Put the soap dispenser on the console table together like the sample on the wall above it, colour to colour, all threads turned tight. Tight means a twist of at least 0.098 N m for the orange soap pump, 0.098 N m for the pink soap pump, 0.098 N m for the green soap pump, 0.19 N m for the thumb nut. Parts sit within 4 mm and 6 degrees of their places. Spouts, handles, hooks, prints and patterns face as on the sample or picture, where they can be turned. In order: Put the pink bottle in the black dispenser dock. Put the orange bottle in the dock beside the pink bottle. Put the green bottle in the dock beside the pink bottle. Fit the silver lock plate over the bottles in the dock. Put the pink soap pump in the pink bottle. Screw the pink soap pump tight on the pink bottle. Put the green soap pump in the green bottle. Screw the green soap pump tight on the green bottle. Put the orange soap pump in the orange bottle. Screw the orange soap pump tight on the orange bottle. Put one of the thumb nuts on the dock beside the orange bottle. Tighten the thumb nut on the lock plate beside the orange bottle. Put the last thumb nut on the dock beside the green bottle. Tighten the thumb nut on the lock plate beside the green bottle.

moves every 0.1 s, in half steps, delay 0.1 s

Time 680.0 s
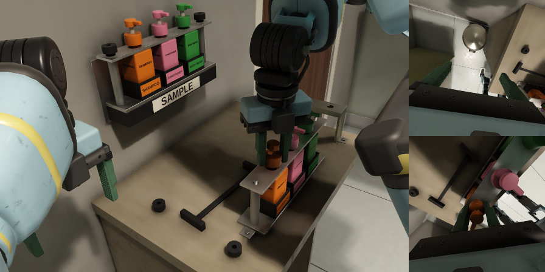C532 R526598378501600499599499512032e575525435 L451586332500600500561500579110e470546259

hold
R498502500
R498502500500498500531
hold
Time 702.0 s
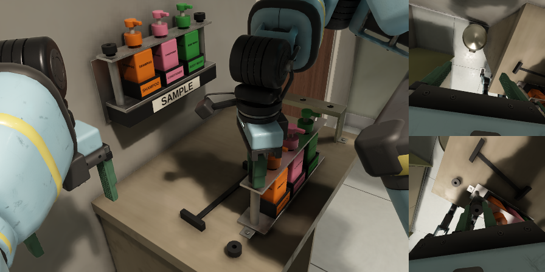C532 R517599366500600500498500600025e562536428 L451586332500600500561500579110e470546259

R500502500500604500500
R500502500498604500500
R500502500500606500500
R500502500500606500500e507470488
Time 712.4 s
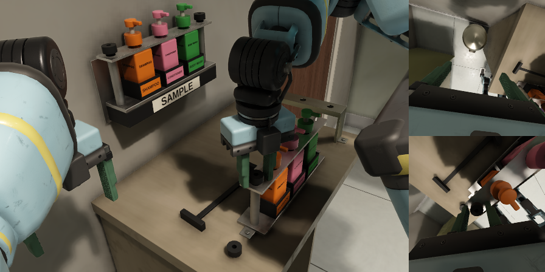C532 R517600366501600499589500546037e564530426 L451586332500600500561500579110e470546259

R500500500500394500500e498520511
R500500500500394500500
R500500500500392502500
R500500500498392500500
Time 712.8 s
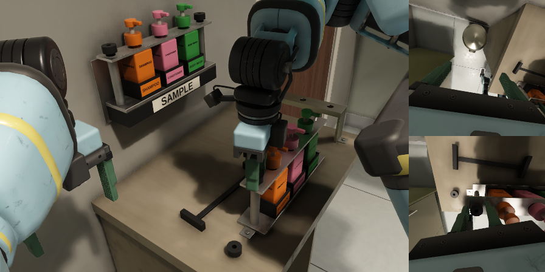C532 R517600366501600500529500596037e563535428 L451586332500600500561500579110e470546259

R500500500500394500500
R500500500500394500500e497516503
R500500498500394502500
R498500500500394502500
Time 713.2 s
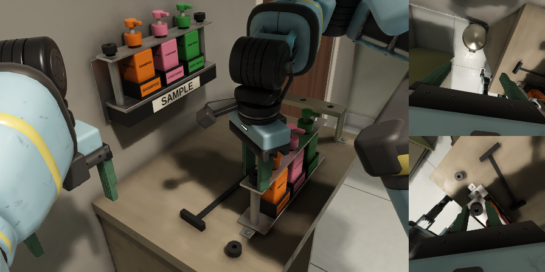C532 R517600366501600499450501587037e562540429 L451586332500600500561500579110e470546259

R500500500500392500500
R500500500500394500500
R500500500500394500500
R500500500500394500500e498510500
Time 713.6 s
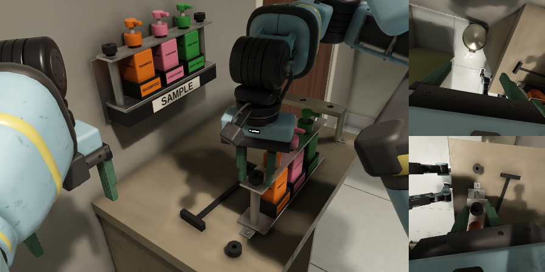C532 R517600366500600499403501525037e561545430 L451586332500600500561500579110e470546259

R500500500500394500500
R500500500500394500500
R500500500500392500500
R500500500500392500500
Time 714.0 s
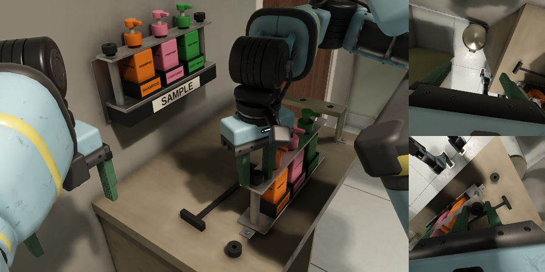C532 R517600366501600499415500448037e560548430 L451586332500600500561500579110e470546259

R500500498500394502500
R500500500500394502500e498508499
R500502500500394500500
R500500500500394500500
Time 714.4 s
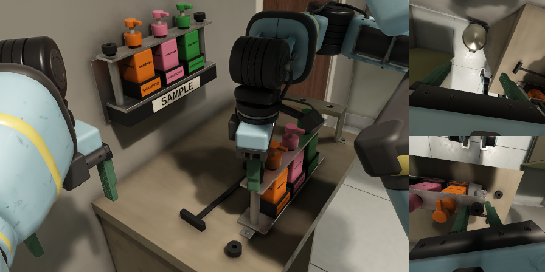C532 R517600366500600499480499402037e560551430 L451586332500600500561500579110e470546259

R500500498500394500500
R500500500500394500500
R500500500500422500500
R500500500500464500500
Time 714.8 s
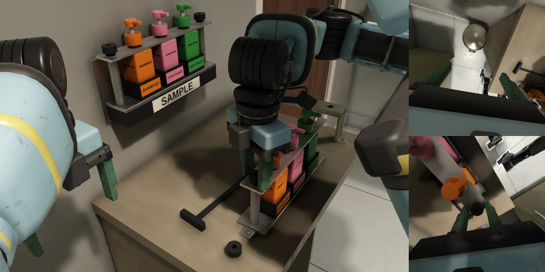C532 R517600366501600499556498417037e559554430 L451586332500600500561500579110e470546259

hold
R500500500500500500485
hold
hold
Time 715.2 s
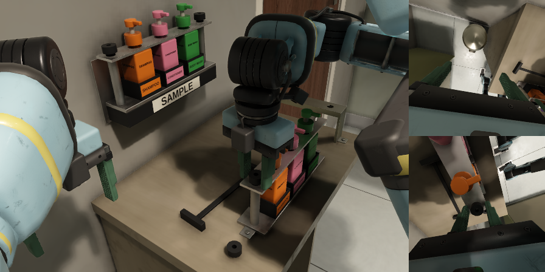C532 R517600366501600499569498427037e559555430 L451586332500600500561500579110e470546259

hold
hold
R500500500500500502493
hold
R500500500500500500504
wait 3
R500500500500544500500e502490501
R500500500500590500500
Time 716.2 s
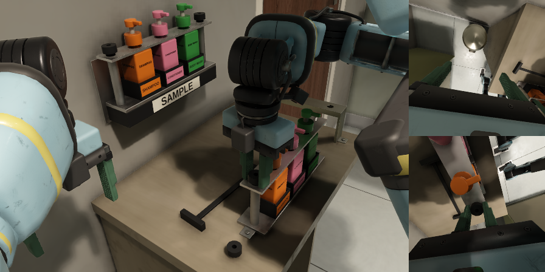C532 R517600366501600499565498424026e559555430 L451586332500600500561500579110e470546259

R500500500500606500500
R500500500500606500500
R500500500500606500500e502484500
R500500500500606498500
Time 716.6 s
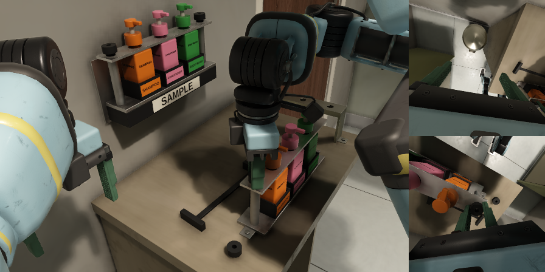C532 R517600366500600499493499400026e560553430 L451586332500600499561500579110e470546259

R500500500500608498500
R500500500500608498500
R500500500500606498500e504484501
R500500500500606498500
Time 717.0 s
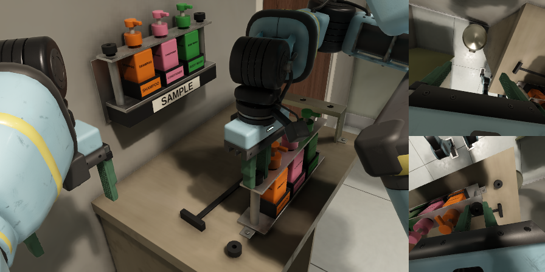C532 R517600366500600499423499436026e560550430 L451586332500600500561500579110e470546259

R500500500500608498500
R500500500500606498500
R500500500500606498500e503478497
R500502500500608498500
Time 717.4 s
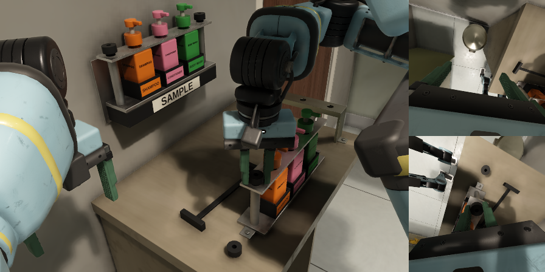C532 R517600366500600499401500511026e561546430 L451586332500600500561500579110e470546259

R500502500500608498500
R500502500500606498500
R500502500500606498500
R500502500498608499500e505478497
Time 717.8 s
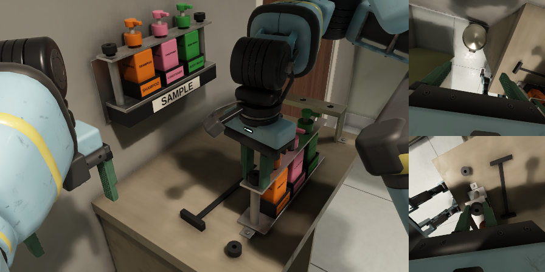C532 R517600366500600500439500579026e561542429 L451586332500600500561500579110e470546259

R500502500498608499500
R500502500500606498500
R500502500500606500500
R500502500500608500500
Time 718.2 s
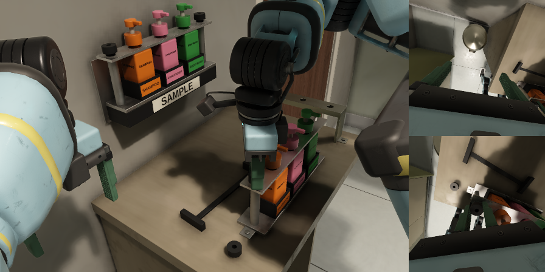C532 R517600366500600500515500599026e562537428 L451586332500600500561500579110e470546259

R500502500498608500500
R500502500498606500500e506472490
R500502500500606500500
R500502502500606500500
